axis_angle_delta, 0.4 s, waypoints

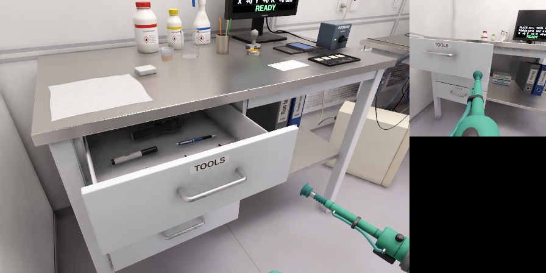R 451 128 43, 54 84 0, 82 -52 26, 40. Camera -33 215 457, 81 25 -53, 30 -95 1

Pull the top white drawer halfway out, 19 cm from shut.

position: -0.5 -1.6 -0.1; rotation: 0.01 0.01 1.00 2.3
